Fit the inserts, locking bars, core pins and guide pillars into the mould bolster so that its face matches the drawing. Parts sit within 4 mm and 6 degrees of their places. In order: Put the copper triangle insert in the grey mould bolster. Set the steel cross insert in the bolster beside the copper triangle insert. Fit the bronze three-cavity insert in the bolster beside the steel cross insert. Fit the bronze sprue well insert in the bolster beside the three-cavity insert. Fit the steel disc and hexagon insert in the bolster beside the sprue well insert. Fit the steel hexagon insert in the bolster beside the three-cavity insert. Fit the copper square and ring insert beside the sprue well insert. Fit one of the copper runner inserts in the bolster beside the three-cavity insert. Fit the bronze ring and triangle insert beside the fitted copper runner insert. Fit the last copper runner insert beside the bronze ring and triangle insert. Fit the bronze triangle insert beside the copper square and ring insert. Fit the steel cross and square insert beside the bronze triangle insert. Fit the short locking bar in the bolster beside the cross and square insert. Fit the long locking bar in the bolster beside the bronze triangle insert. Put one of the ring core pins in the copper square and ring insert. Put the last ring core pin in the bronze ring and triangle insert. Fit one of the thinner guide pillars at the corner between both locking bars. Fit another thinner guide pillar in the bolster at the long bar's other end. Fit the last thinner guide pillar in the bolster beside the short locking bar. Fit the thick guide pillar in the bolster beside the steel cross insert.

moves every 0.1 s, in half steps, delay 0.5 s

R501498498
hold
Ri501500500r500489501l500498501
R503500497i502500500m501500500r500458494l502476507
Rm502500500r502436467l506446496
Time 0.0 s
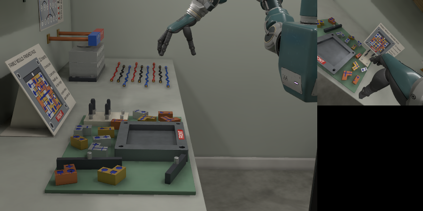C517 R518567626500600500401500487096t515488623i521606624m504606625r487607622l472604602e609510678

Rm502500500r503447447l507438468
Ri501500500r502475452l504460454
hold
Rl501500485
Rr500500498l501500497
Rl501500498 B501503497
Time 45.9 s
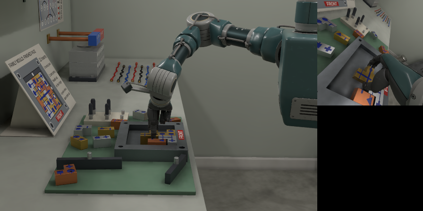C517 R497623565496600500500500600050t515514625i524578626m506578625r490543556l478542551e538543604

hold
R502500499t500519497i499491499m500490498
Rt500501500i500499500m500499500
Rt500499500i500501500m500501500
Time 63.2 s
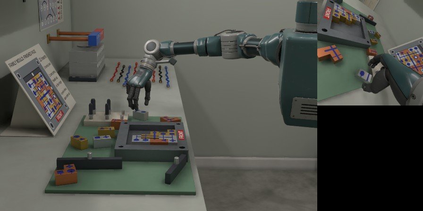C517 R486624637501600500442501419055t515512624i524582625m507581625r490540566l478539560e570560627

Rt500504500i500495500m500495500
Rt500504500i500495500m500495500
Rt500504500i500495500m500495500
Rt500504500i500495500m500495500
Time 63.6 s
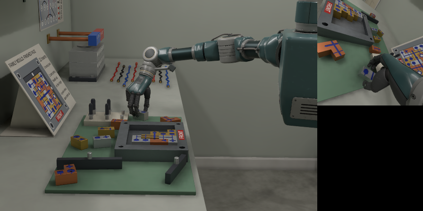C517 R486628637502600500442501418044t515517624i524576625m507575625r490540566l478539560e568563626

Rt500504500i500495500m500495500
Rt500504500i500495500m500495500
Rt500504500i500501500m500501500
R502498499t500504500i500501500
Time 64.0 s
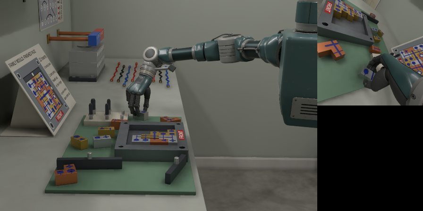C517 R486628637502600500442501418034t515521624i524570625m507570625r490540566l478539560e568563626

Rt500506499i499496499m500496499
Rt501515496i499489498m499490497r500501498l501500498
Rt502524491i498484495m499485494r500500497
Rt502527490i498485495m499486494l501500497
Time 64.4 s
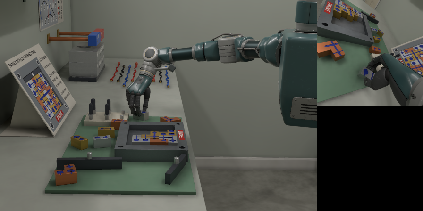C517 R486628637502600500442501418026t515525624i524566626m507565626r490540566l478539560e568563626

Rt503528490i498485495m499486494r500500497
Rr500500497l500500498
Rt503528490r500500497l500500498
R503494497r500500497l500500498
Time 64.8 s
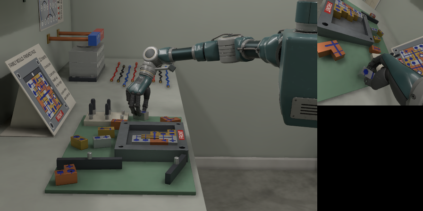C517 R486628637502600500442501418023t515527624i524565626m506565625r490540565l479539559e568563626

R503476497
R504450493r500501497l500501498
R507422473502494501500
R511410451502488501500e522460512
R519428424500480500500r499501498l500501498
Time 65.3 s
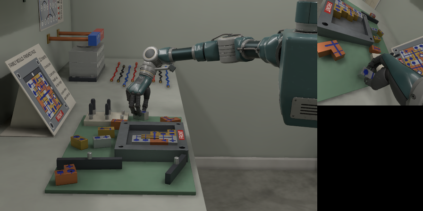C517 R486628637502600500442501418022t515527624i524564625m506564625r490540561l479540556e568563626

R524458405498474499500
R527482395498470499500
R527492393500470500500r500502499
R528496392500470500500e506498502
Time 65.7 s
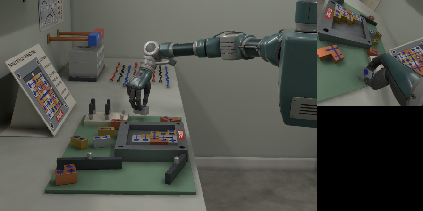C517 R486620636502600500443501418022t515527624i524564625m506564625r490541558l479540553e571559627

R528496392498472499500e500494500
R527496393498472499500
R527498393498470499500
R527502395500470500500
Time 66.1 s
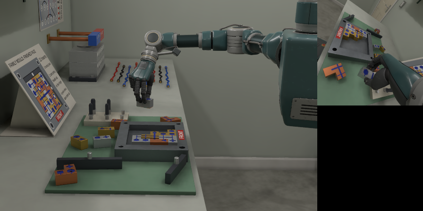C517 R490610619502600500458501409022t515527624i524564625m506564625r490541556l478541551e577555630

R525504403500472500500
R521510425498480499500
R514516450498488499500
R509512475500494500500
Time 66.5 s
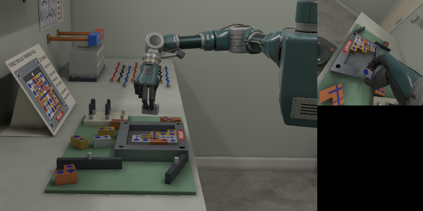C517 R496610594502600500480501402022t515527624i524564625m506564625r490543556l478541551e576555630

Re496496499
hold
R501496498
hold
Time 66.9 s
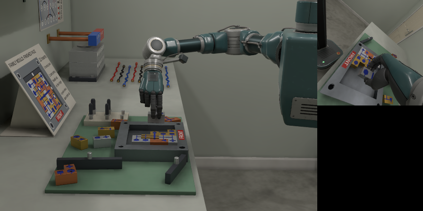C517 R501612577502600500497500400022t515527624i524564625m506564625r490543556l478541551e573557628

hold
hold
R501498496502500499500
R501504496503498497500
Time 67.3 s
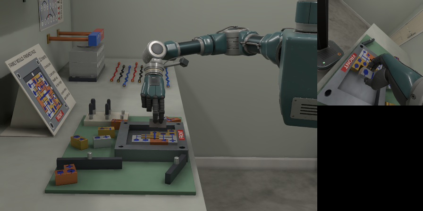C517 R501613575501600501499501400022t515527624i524564625m506564625r490543556l478541551e572556628

R501516496
R501528498
R502528499
R503522497
R505514497
R503506497
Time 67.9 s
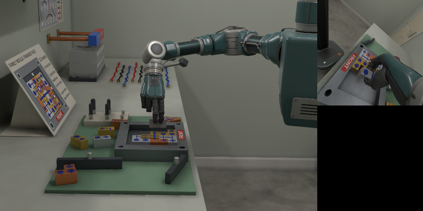C517 R501614575503600501500501400022t515527624i524564625m506564625r490543556l478541551e571556628

R503500497
R503498497
hold
hold
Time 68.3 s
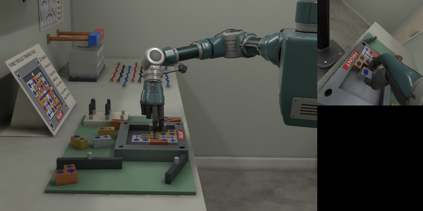C517 R501621575503600502500502400022t515527624i524564625m506564625r490543556l478541551e571559627

hold
R502500499t501515496i499492498m500493498
Rt500501500i500499500m500499500
Rt500499500i500501500m500501500
R501500496498500499500t500499500i500502500m500502500
